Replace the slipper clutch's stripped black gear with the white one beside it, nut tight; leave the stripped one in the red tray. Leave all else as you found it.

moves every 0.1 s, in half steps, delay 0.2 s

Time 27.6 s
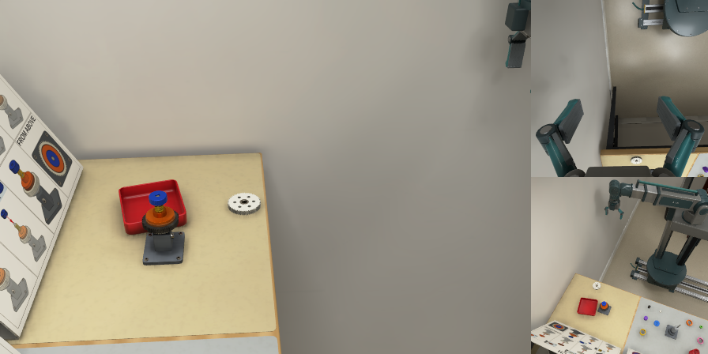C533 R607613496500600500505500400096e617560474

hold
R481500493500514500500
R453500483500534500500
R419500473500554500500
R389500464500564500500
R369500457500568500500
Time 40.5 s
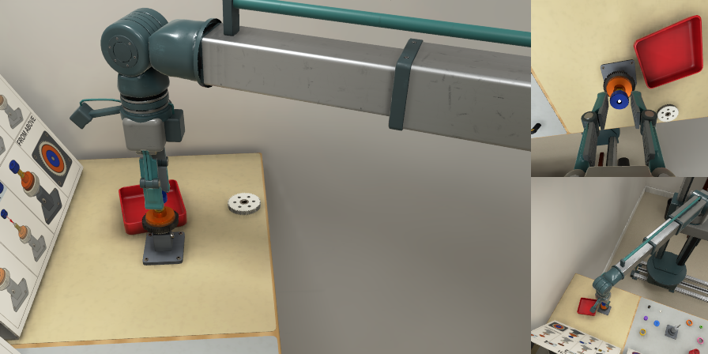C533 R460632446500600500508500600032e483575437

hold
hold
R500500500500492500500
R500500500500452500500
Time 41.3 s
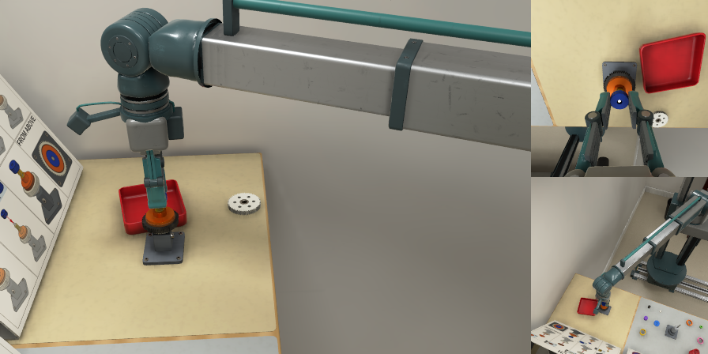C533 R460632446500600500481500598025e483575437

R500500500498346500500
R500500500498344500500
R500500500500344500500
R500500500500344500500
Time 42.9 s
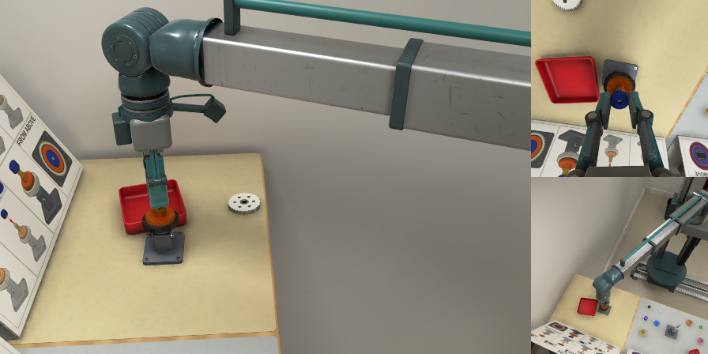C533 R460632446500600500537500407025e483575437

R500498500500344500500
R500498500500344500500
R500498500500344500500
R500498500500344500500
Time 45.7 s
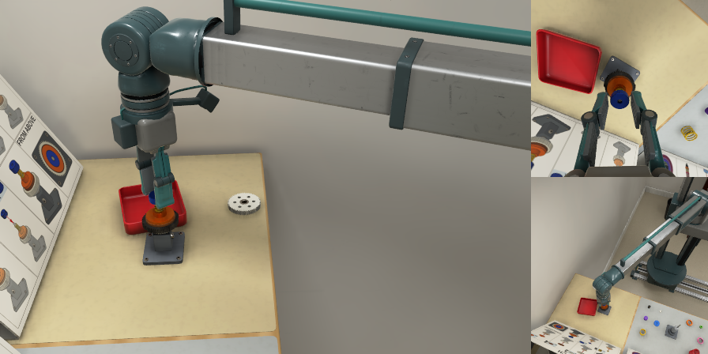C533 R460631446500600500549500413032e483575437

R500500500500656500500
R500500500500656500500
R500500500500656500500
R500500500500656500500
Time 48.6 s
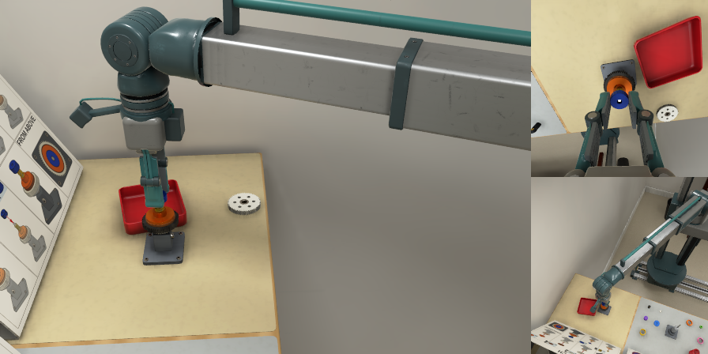C533 R460631446500600500507500600025e483575437

R500500500500370500500
R500500500500354500500
R500500500500348500500
R500500500500346500500
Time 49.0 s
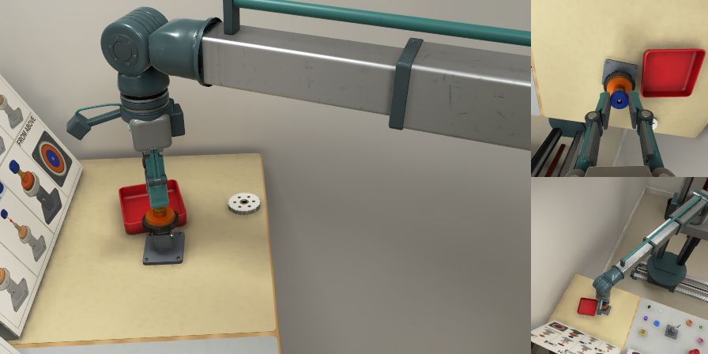C533 R460631446500600500462500593025e483575437

R500500500500344500500
R500500500500344500500
R500500500500344500500
R500500500500344500500
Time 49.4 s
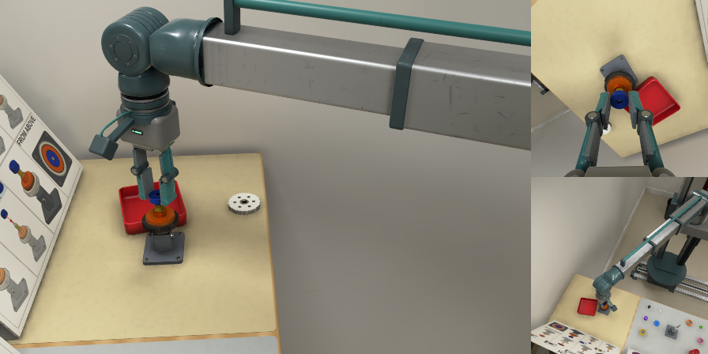C533 R460631446500600500406500535025e483575437

R500500500500344500500
R500500500500344498500
R500500500500344498500
R500500500500344500500
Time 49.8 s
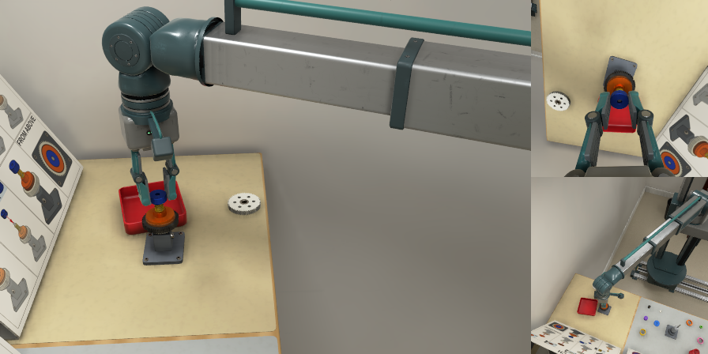C533 R460631446500600500411500454025e484575437

R500500500500344500500
R500500500500344500500
R500500500500342500500
R500500500500342500500
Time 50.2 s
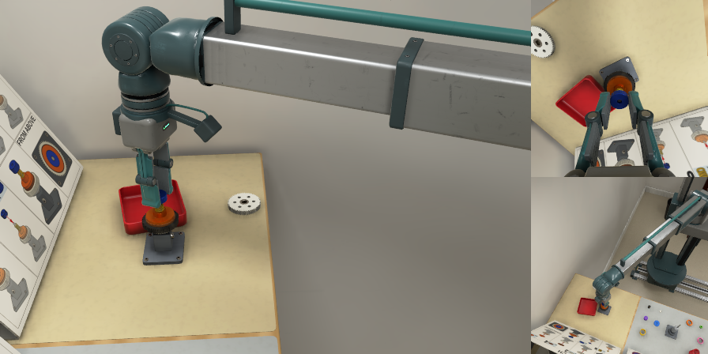C533 R460631446500600500475500403025e483575437

R500500500500344500500
R500500500500344500500
R500498500500344500500
R500498500500344500500
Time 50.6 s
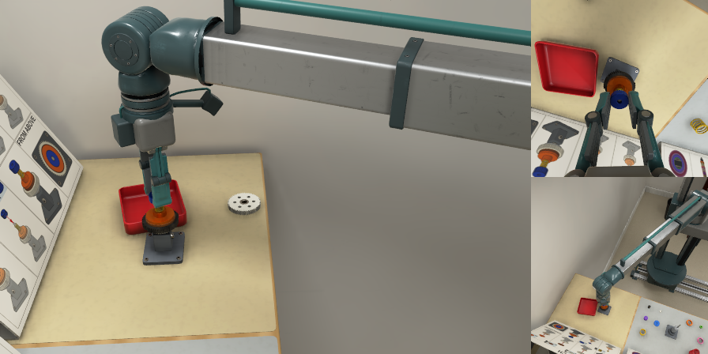C533 R460631446500600500555500417025e483575437

R500498500500344500500
R500498500500344500500
R500498500500344500500
R500498500500352500500
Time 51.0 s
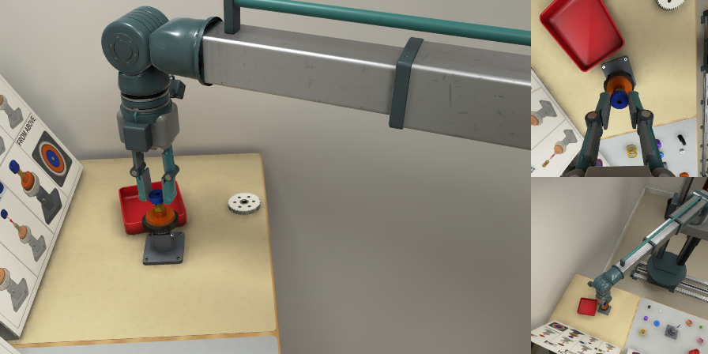C533 R460631446500600500599500485025e483575437

R500498500500390500500
hold
R500498500500472500500
hold
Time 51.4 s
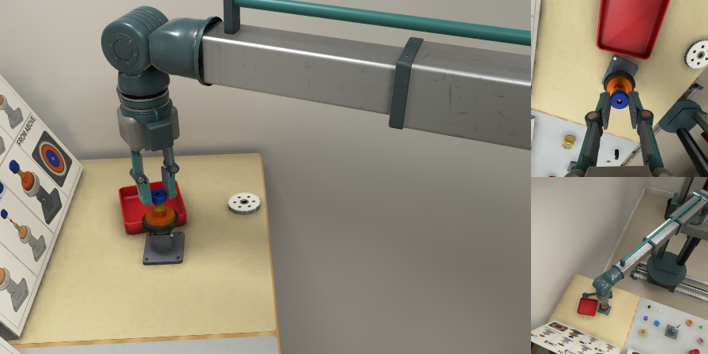C533 R460631446500600500584500555025e483575437

hold
hold
R500500500500500500510
R500500500500500500507
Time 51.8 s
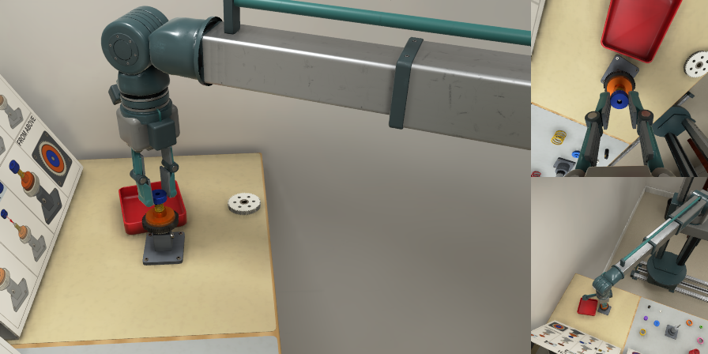C533 R460631446500600500579500561025e483575437

hold
R500500500
R500500500500508500500
R500500500500546500500
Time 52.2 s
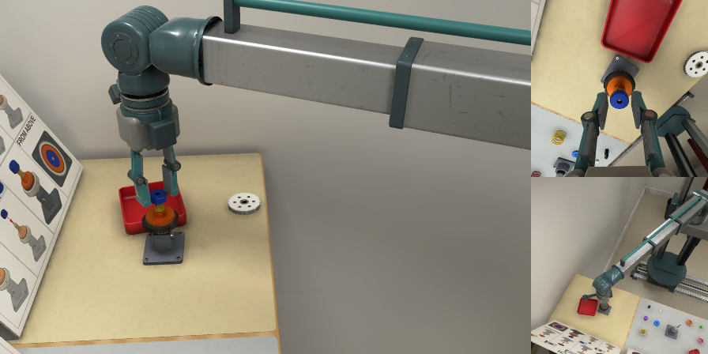C533 R460631446500600500579500561032e483575437

R500500500500592500500
R500500500500630500500
R500500500500648500500
R500500500500654500500
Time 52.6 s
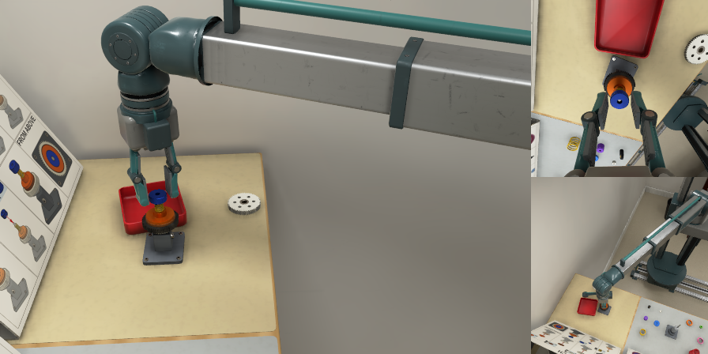C533 R460631446500600500593500537032e483575437

R500500500500654500500
R500500500500656500500
R500500500500656500500
R500500500500656500500
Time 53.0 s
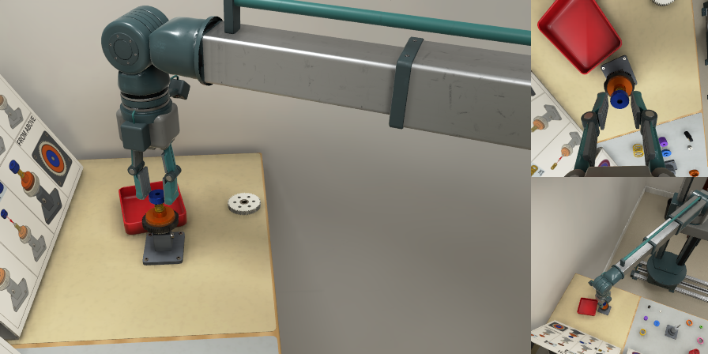C533 R460631446500600500591500458032e483575437

R500500500500656500500
R500500500500656500500
R500502500500656500500
R500502500500656500500
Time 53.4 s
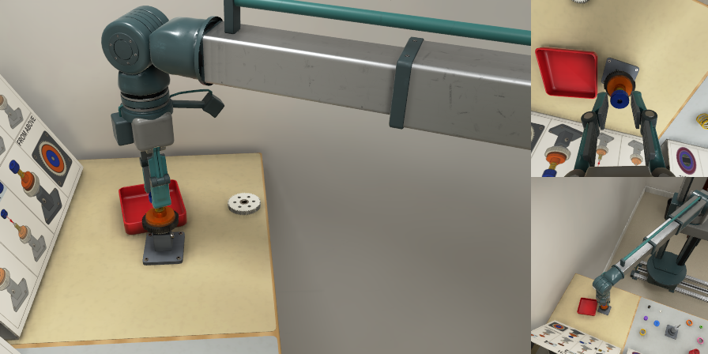C533 R460631446500600500529500404032e483575437

R500502500500656500500
R500500500500656500500
R500500500500656500500
R500500500500656500500
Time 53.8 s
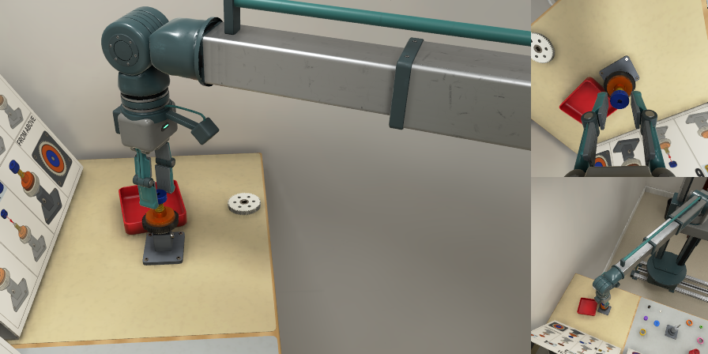C533 R460631446500600500449500414032e483575437

R500500500500656500500
R500500500500656500500
R500500500500656500500
R500500500500656500500
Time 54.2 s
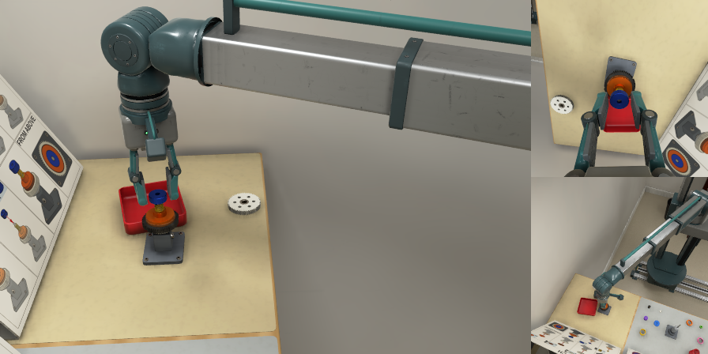C533 R460631446500600500402500481032e483575437

R500500500500656500500
R500500500500656500500
R500500500500656500500
R500500500500656500500
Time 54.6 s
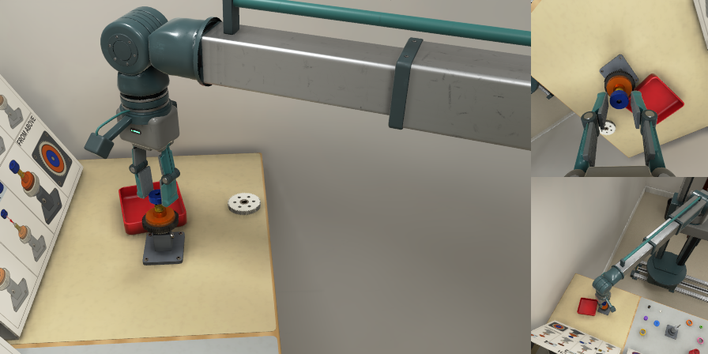C533 R460631446500600500420500560032e483575437

R500500500500648500500
R500500500500610500500
hold
hold
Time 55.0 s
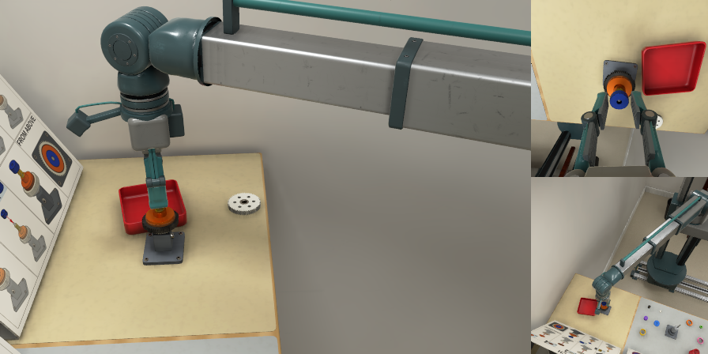C533 R460631446500600500489500599032e483575437

hold
hold
hold
R500500500500500500468
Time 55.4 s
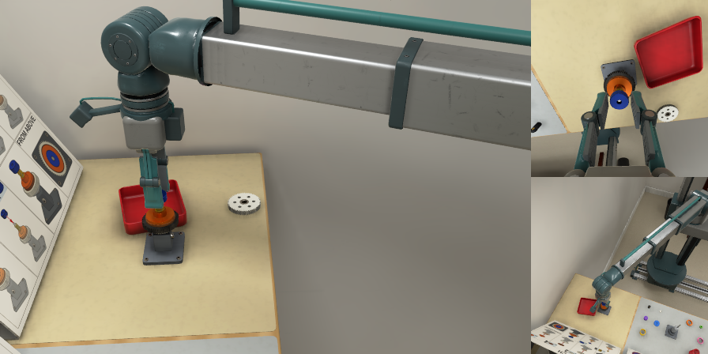C533 R460631446500600500508500600032e483575437

hold
hold
hold
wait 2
R500500500502492500500
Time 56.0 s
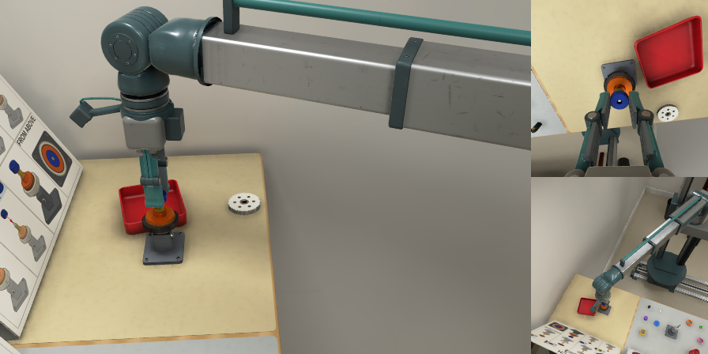C533 R460631446500600500508500600025e483575437

R500500500500454500500
R500500500500408500500
R500500500500372500500
R500500500500354502500
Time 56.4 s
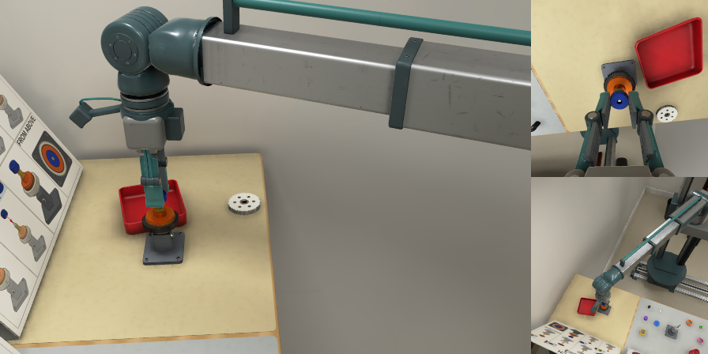C533 R460631446500600500503500600025e483575437

R500500500500348502500
R500500500500344500500
R500500500500344500500
R500500500500344500500
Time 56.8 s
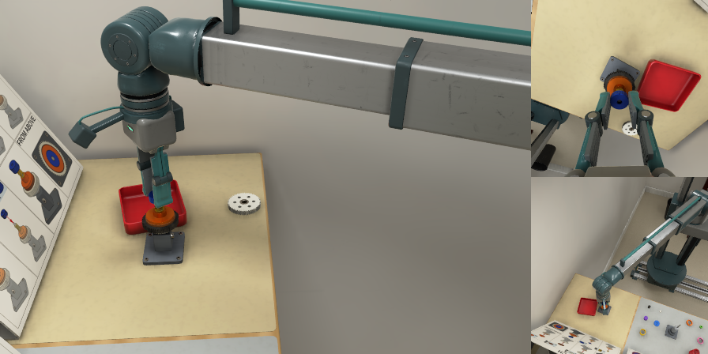C533 R460631446500600500436500577025e483575437

R500500500500344500500
R500500500500344500500
R500500500500344500500
R500500500500344500500
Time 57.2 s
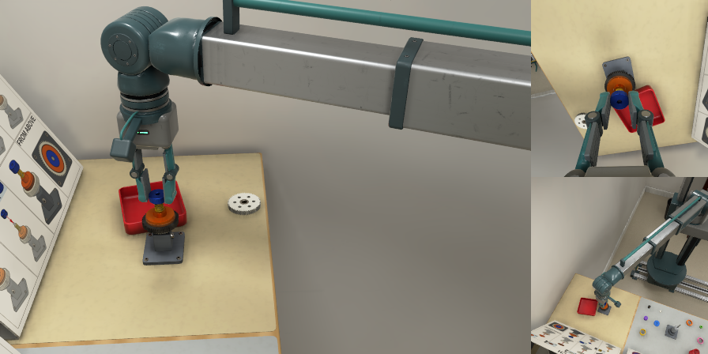C533 R460631446500600500400500504025e483575437

R500500500500344500500
R500500500500344500500
R500500500500344500500
R500500500498344500500
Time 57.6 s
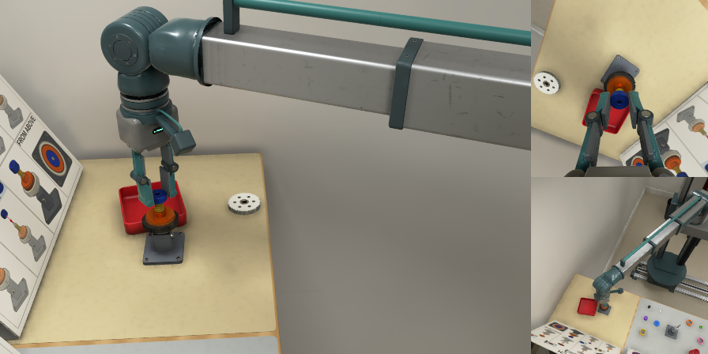C533 R460631446500600500430500429025e483575437

R500500500498344500500
R500500500498344500500
R500500500500344500500
R500500500500342500500
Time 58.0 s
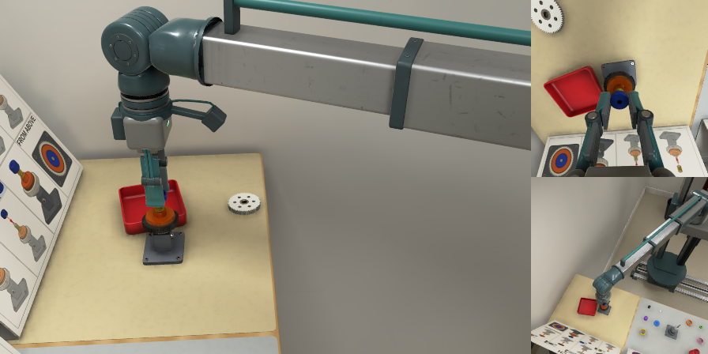C533 R460631446500600500506500400025e483575437

R500500500500342500500
R500500500500344500500
R500500500500344500500
R500500500500344500500
